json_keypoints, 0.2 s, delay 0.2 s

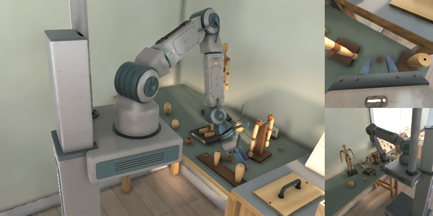R 485 -89 40, 43 -44 -79, -71 -70 0, 40. Base. Camera -262 -812 703, 41 81 -41, 90 -44 4
{"arm": {"points": [432.7, -36.9, 134.7, 505.9, -68.3, 40.1, 463.2, -110.2, 39.9]}, "base": [0.0, 0.0, 0.000]}

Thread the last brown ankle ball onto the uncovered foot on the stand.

{"arm": {"points": [439.2, -43.3, 112.9, 512.5, -74.9, 18.3, 470.1, -117.3, 18.6]}}
